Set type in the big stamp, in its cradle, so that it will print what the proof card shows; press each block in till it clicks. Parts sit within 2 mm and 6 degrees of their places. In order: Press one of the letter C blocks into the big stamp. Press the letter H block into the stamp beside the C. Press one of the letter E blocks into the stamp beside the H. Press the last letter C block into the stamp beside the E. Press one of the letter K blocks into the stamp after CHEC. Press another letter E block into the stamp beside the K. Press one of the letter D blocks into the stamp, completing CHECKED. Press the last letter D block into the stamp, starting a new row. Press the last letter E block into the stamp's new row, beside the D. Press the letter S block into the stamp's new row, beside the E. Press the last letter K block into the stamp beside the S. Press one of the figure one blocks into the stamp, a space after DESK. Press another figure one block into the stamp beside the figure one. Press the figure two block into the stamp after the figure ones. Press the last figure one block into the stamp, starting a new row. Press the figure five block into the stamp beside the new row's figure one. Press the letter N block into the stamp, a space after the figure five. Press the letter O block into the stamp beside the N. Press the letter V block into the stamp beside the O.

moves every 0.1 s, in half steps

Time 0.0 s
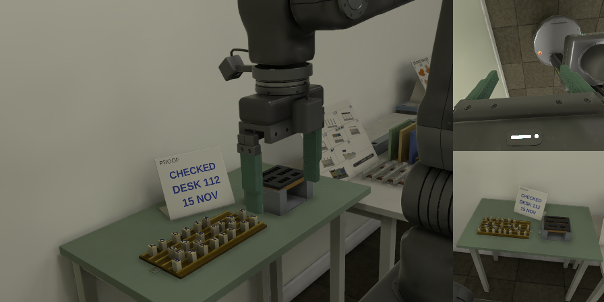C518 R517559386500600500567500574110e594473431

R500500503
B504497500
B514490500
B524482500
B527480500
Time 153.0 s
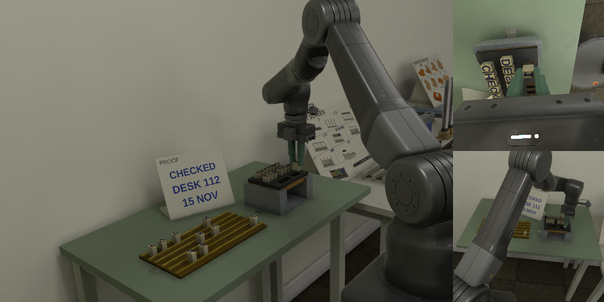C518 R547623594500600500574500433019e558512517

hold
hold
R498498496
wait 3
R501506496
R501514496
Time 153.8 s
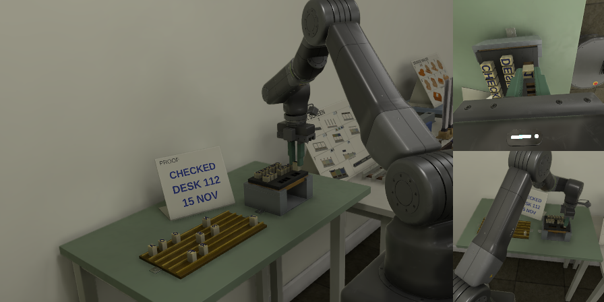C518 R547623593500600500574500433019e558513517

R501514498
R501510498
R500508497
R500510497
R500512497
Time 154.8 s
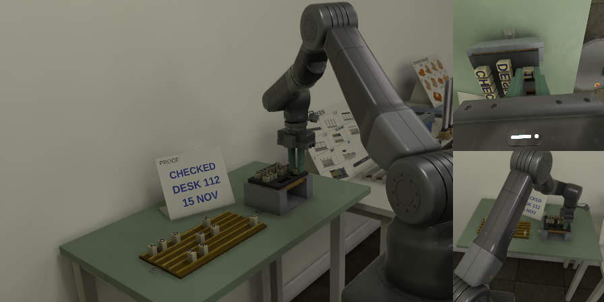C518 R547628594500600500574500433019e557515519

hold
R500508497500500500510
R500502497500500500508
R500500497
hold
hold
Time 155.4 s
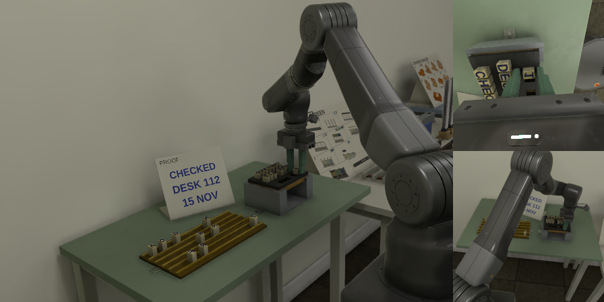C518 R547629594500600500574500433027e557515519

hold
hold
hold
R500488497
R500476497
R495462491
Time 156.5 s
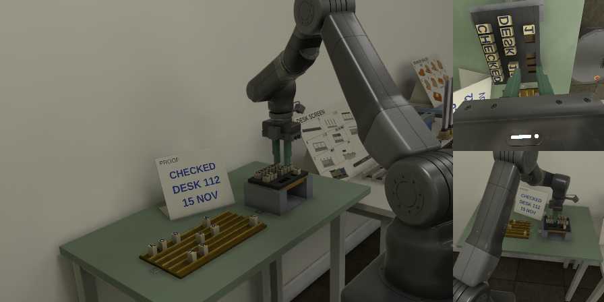C518 R533618580500600500574500433027e553506508

R403504411
R404510409
R404516409
R404518409
R405524411
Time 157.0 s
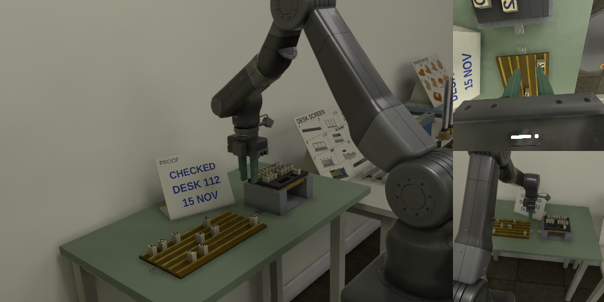C518 R507622557500600500574500433027e540502496

R406528413
R406532413
R407536415
R415540418
R423544427
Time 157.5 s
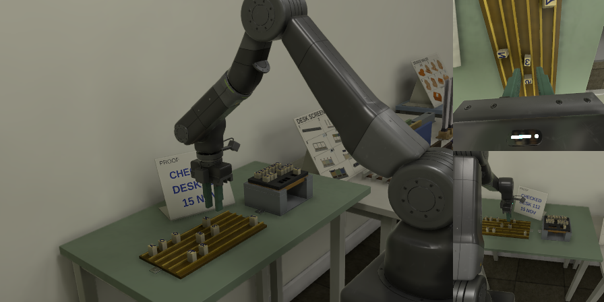C518 R482632535500600500574500433027e525506485

R440544444
R460544461
R483536480
R495526493
R501512498
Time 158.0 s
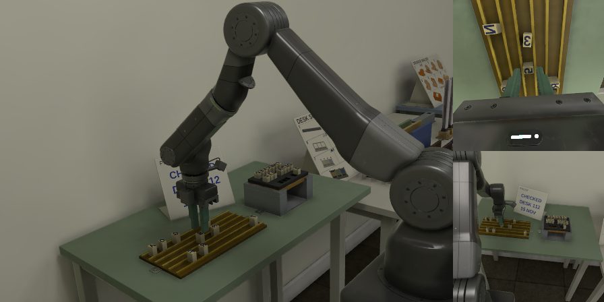C518 R475641528500600500574500433027e516512483

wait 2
R502498501
hold
R503506500
R501516498
R501520498500502500500
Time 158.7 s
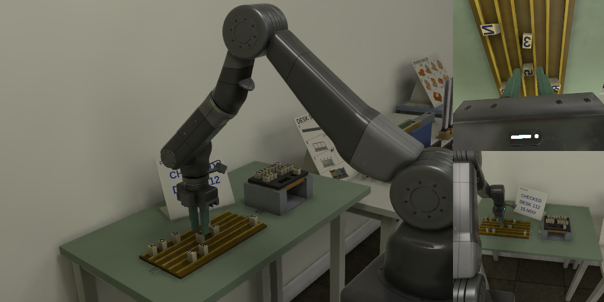C518 R475643528500600500574500433027e515514483

R500516500
R503510500
hold
hold
hold
R500498500
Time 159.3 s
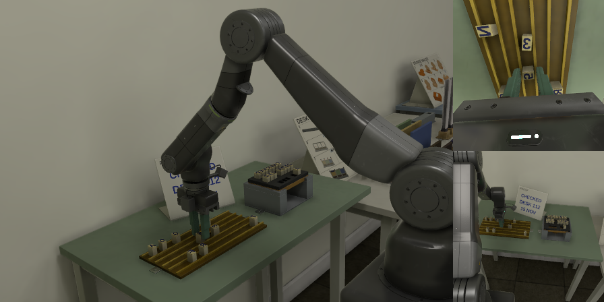C518 R475646528500600500574500433027e514515484

R500498500500500500473
hold
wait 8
R503500500
hold
hold
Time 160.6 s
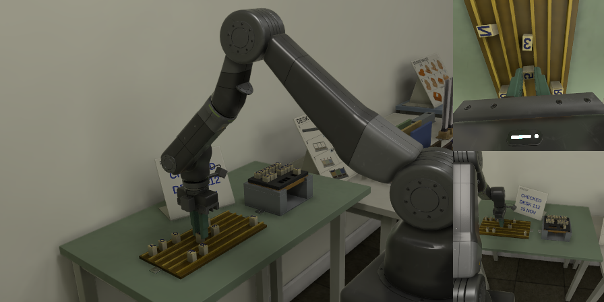C518 R474646528500600500574500433019e514515484

R503492500
R503482500
R503466500
R504450501500498500500
R512434510500484500500
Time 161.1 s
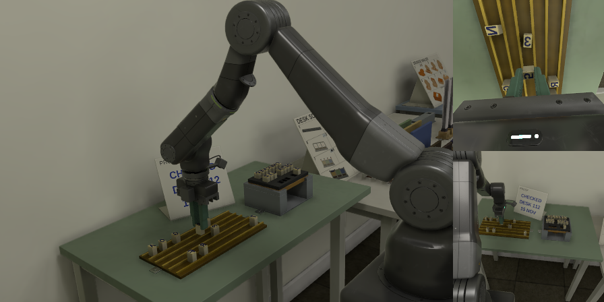C518 R475639528500600500574500433019e517511483

R525426521500466500500
R543426536500442500500
R560432550500422500500
R571442562500408500500
R577452567501400498500
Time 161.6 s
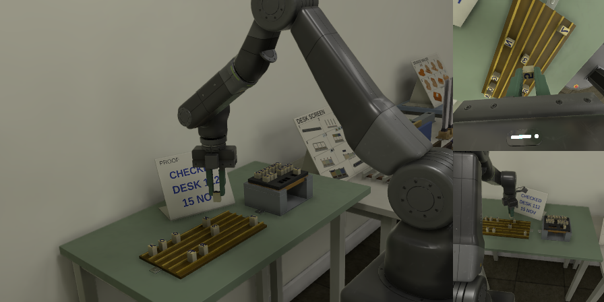C518 R487621539499600500599501484019e530501484

R582462571501398498500
R583470572501398498500
R583476572500398500500
R583480572500398500500
R585484573501398498500
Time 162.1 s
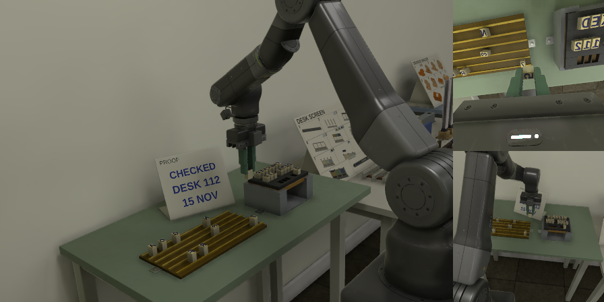C518 R511613560499600500565501576019e542499493

R586490575501398498500
R586494575501398498500
R585498573500398500500
R582504571500398500500
R579510568501400498500
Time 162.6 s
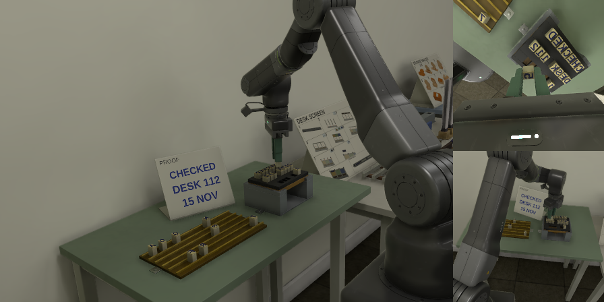C518 R533613580500600499478501597019e552503504

R569518558503404500500
R555522546502414501500
R537528531500436500500
R521532518501458498500
R509526505501478498500
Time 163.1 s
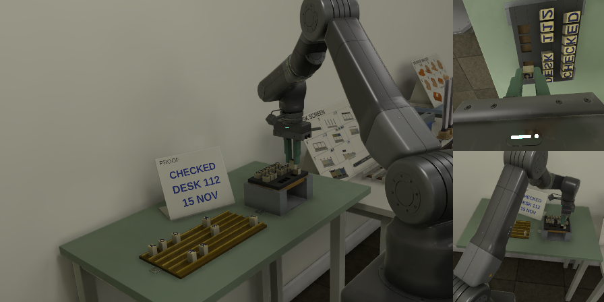C518 R544621590500600500426500568019e557510514

R504518498
R500508497
hold
R500498497502500501500
hold
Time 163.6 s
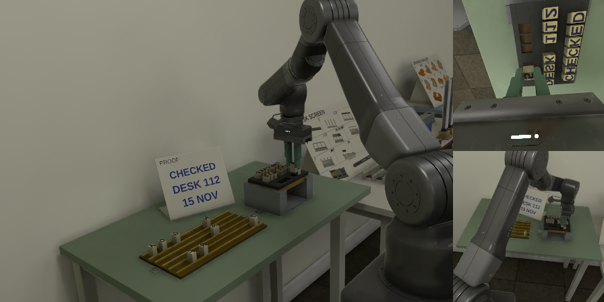C518 R544623590500600500426500567019e556511515

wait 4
R498496496
hold
hold
hold
R500508497
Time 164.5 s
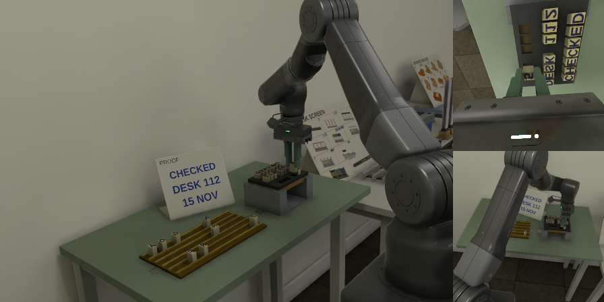C518 R544622590500600500426500567019e556510515

R500516497
R500516497
R500510497
R500508497
R500510497
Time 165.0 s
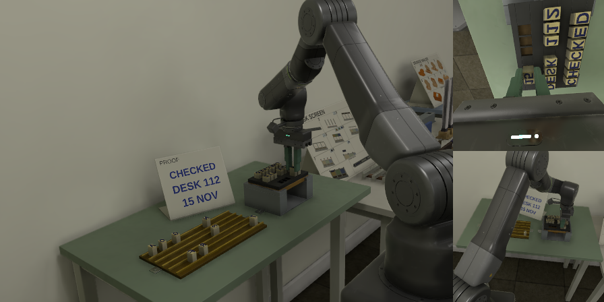C518 R544626590500600500426500567019e556512516

R501514498
R501520498
R500514497
R500516497
R500518497
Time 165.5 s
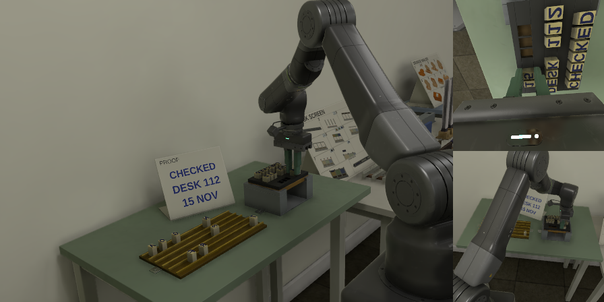C518 R544628590500600500426500567019e555514517

hold
hold
R500510497500500500510
R500502497500500500508
R500500497
hold
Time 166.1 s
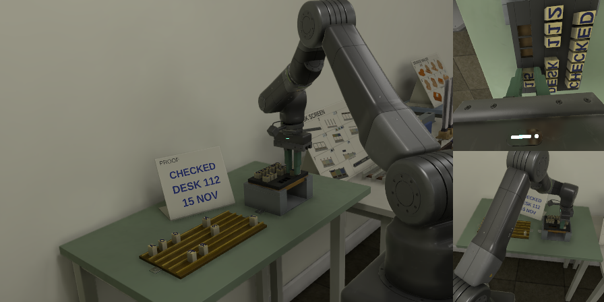C518 R544628590500600500426500567028e555513517

hold
hold
hold
hold
hold
R501488498
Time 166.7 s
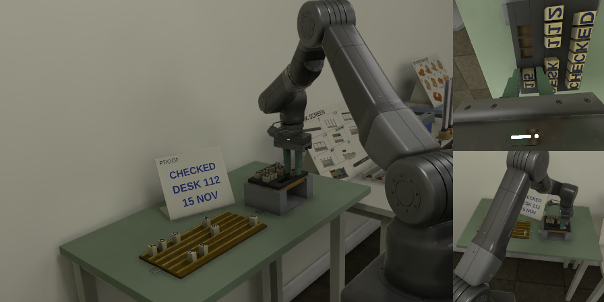C518 R544629590500600500426500567027e555513517

R500478497
R494462495
R483454489
R464458475
R440468460
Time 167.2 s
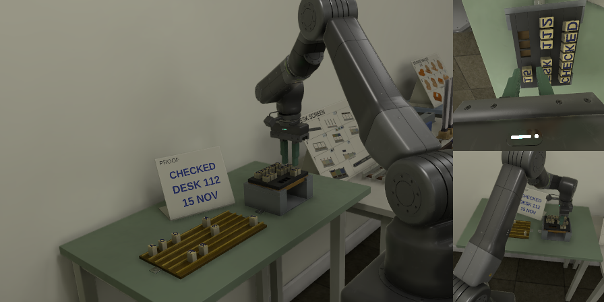C518 R542621589500600500426500567027e555509512

R416484448
R401496438
R395508433
R393516431
R393522434
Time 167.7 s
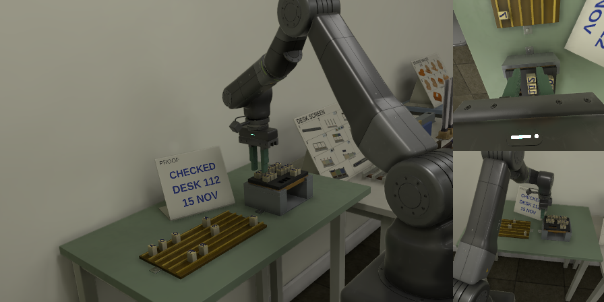C518 R515620572500600501426500567027e542506503

R395528436
R396536437
R399540437
R407544440
R416548448
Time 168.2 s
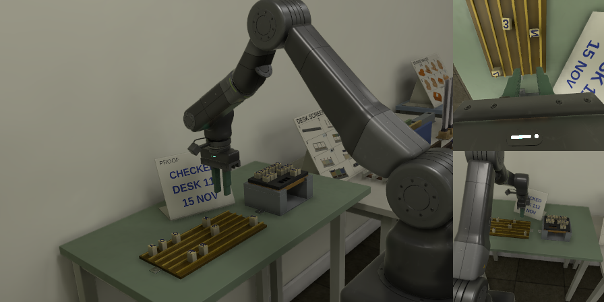C518 R490628557500600500426500567027e526512496

R437550460499498502500
R459548474
R480538486
R494526495
R501512498
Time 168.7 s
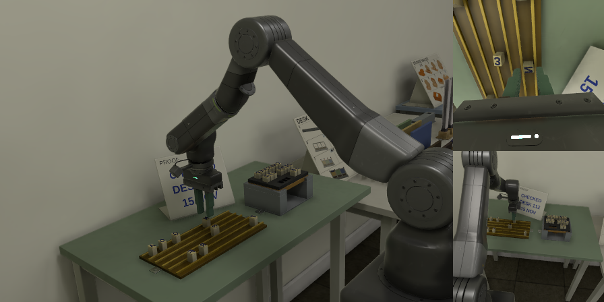C518 R477641550500600500425500566027e518520495

hold
hold
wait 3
R503498500
R504498501
hold
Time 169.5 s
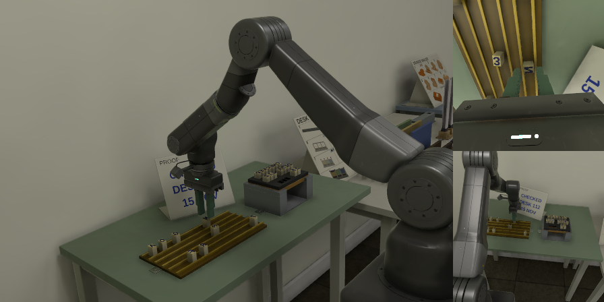C518 R477642550500600500425500566027e518520495

hold
hold
R498504499500502500500
R498510499500504500500
R500514497500504500500
R501514498
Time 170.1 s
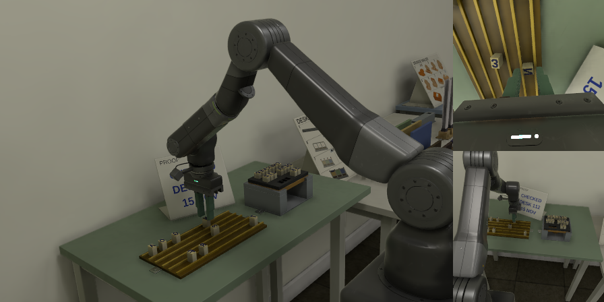C518 R477643550500600500426500568027e517521496

R501512498
R501510498
hold
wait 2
R501498498500500500473
hold
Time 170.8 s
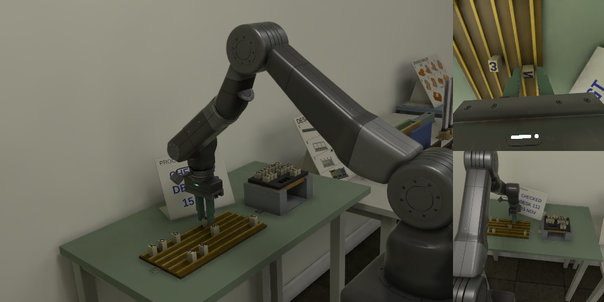C518 R477646550500600500427500568027e517522496

hold
hold
hold
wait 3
R501490498
R503478500
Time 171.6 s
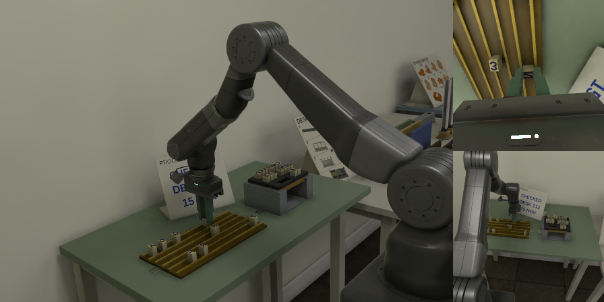C518 R477645550500600500427500568019e517522496

R503458500
R507440504
R524426512
R546422523
R571428536
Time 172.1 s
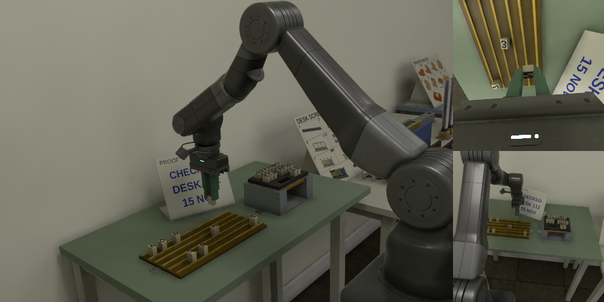C518 R484628554500600500427500568019e524513494

R590438549
R603450555
R606462557501498498500
R609472557
R609478557
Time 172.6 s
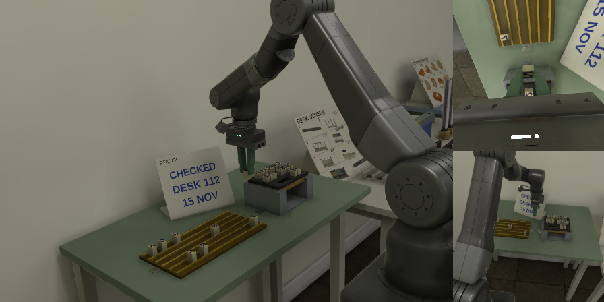C518 R508618567500600500426500567019e540504499

R609486557
R606492557
R594502550
R580510541
R557518529500498500500
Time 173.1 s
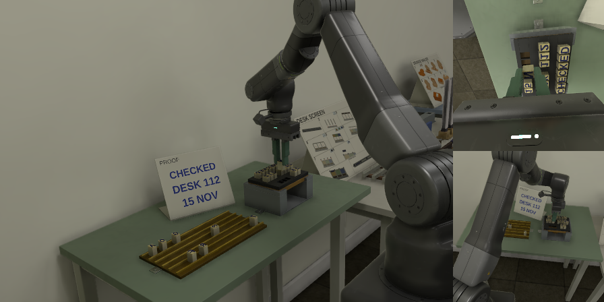C518 R536618582500600500426500567019e553505508

R534524518
R515524507
R504520498
R500510497
R500502497
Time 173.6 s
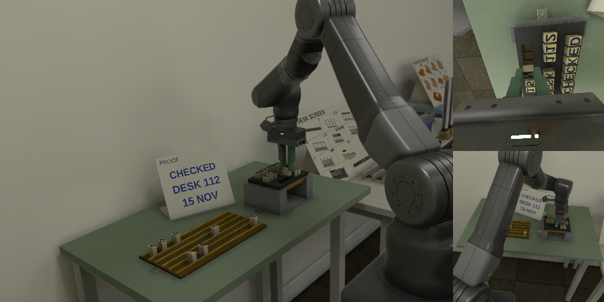C518 R539623584500600500425500567019e554508511

hold
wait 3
R498498496
hold
hold
R500496497
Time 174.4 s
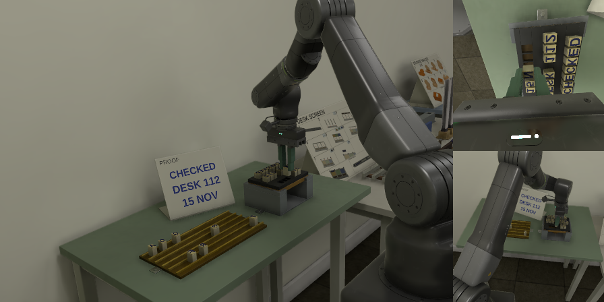C518 R539623584500600500425500567019e554508511

hold
R500500497
R500508497
R500514497
R500514497
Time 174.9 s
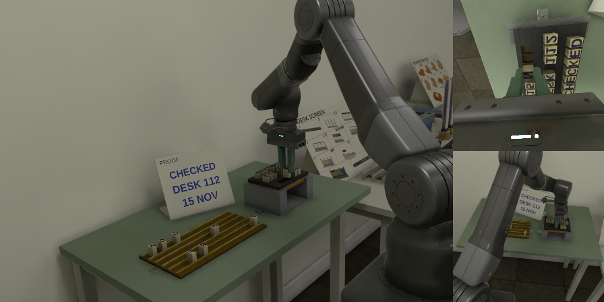C518 R539625584500600500425500567019e553509512

R500510497
R500508497
R501510498
R500514497
R500522497
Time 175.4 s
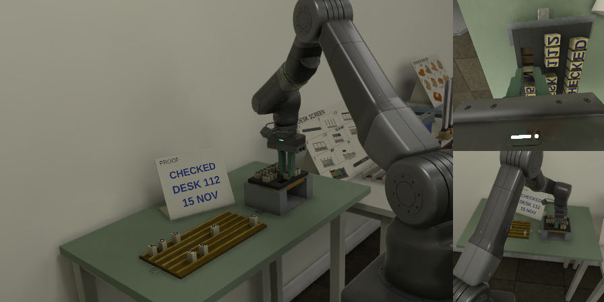C518 R539627584500600500426500567019e553511513

R500516497
R500516497
R500518497
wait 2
R500508497500502500510
R500502497500502500508
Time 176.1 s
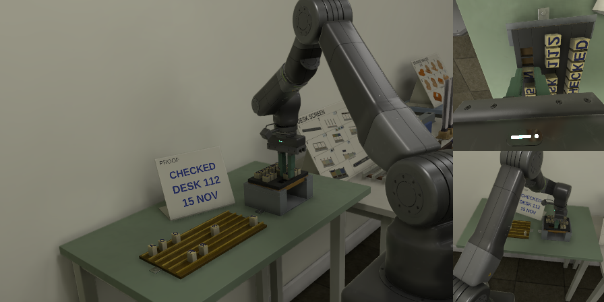C518 R539628584500600500426500567019e553511514

R500500497
hold
hold
hold
hold
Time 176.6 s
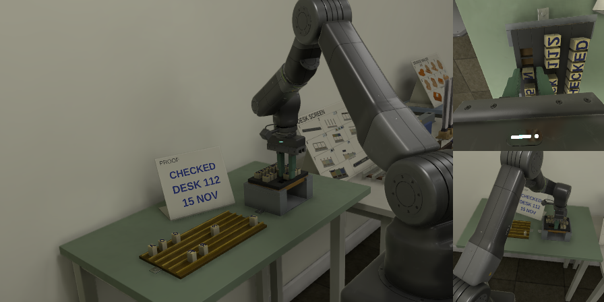C518 R539629584500600500426500567027e553511514

hold
R500488497
R500476497
R494462492
R483456486
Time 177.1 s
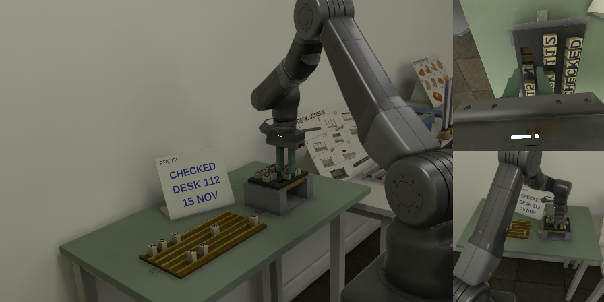C518 R538623583500600500426500567027e553509512

R460460469
R438468453
R416482435500502500500
R404490425500504500500
R396500421500506500500
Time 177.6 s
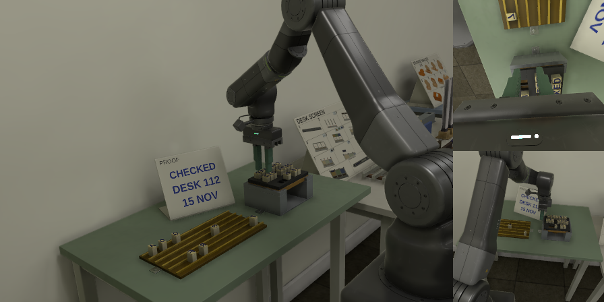C518 R518618569500600500427500569027e546503501

R395504423500506500500
R396512421500506500500
R396514421
R396518421499504502500
R395520423499506502500
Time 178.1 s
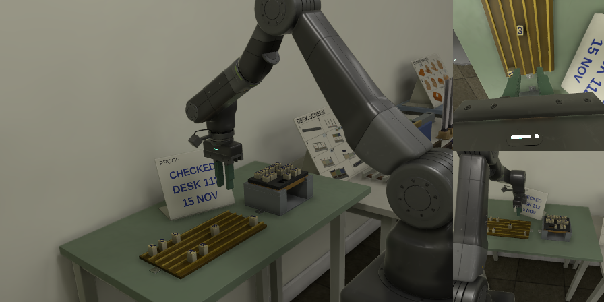C518 R489622548500600500431500572027e532504490

R397524424500506500500
R399526424502506501500
R399530424
R401534425499504502500
R407538430499506502500
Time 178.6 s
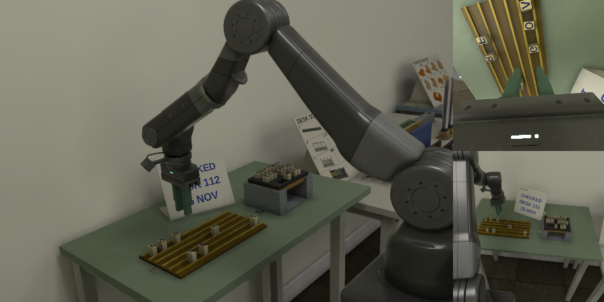C518 R462630528501600500434500576027e516511480

R419542438499506502500
R438542453500504500500
R459542468500504500500
R480534483
R495524493500502503500
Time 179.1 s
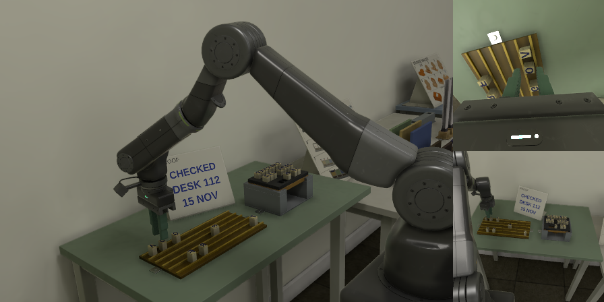C518 R449641519501600500437500578027e505521476

hold
R503502500
hold
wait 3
R503498503
R505498504
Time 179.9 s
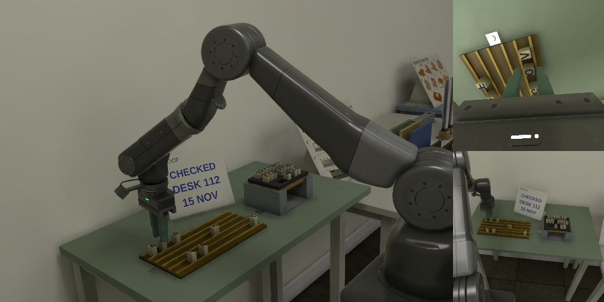C518 R450642519500600500438500578027e505521476

hold
hold
hold
R500510500500498500500
R500520500500494500500
R500520500
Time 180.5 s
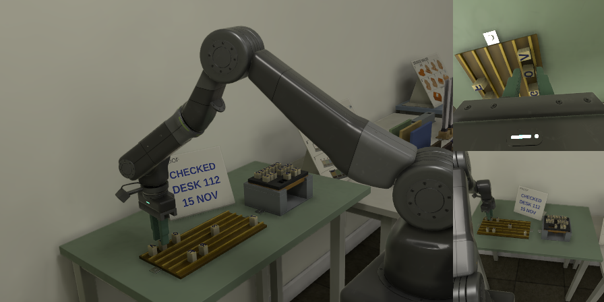C518 R450644519500600500436500576027e504523477

R503512500
R503506500
hold
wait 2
R501498498500500500473
hold
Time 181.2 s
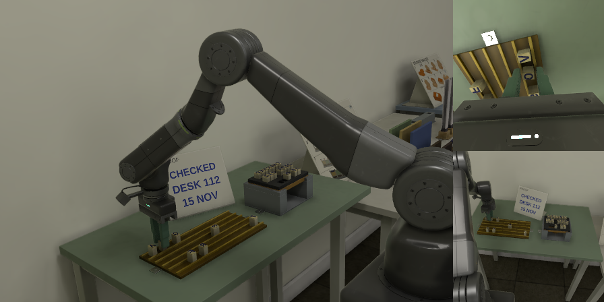C518 R449646519500600500435500576027e503524477

hold
hold
hold
hold
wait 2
R503488500
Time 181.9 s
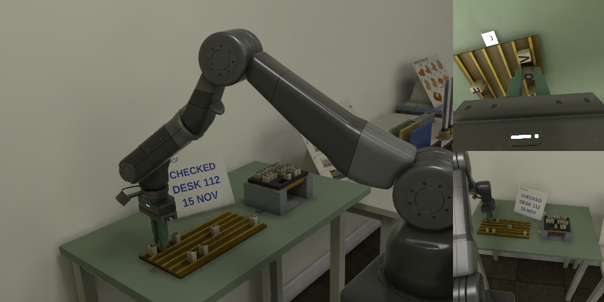C518 R449646519500600500435500576019e503524477

R503474500
R504454501
R510436506
R529422519
R551418535500498500500
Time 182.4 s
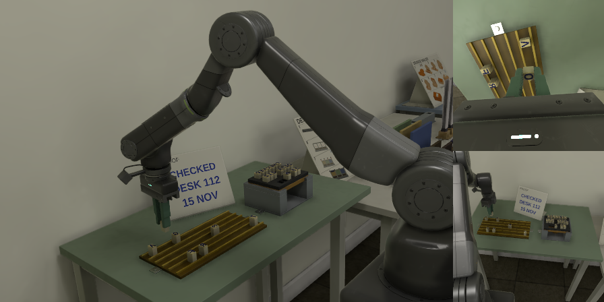C518 R452633521500600501435500576019e509516476

R576426553
R591436563498496499500
R601450569498496499500
R604460572500494500500
R606468573
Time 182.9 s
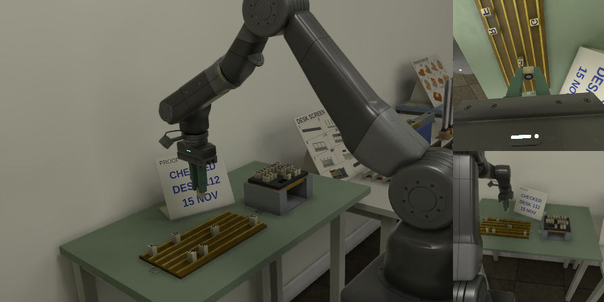C518 R475617538500600500433500574019e525503482

R607474574501496498500
R607480574501494498500
R607486574500494500500
R607490574500496500500
R609494575501496498500
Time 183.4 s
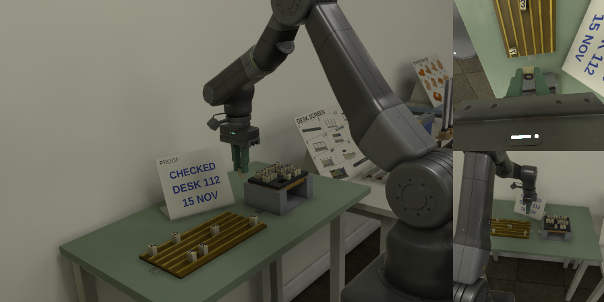C518 R507613560500600500429500571019e540500492

R609500575501494498500
R606506573
R595514567500496500500
R583520559501496498500
R562528541501496498500
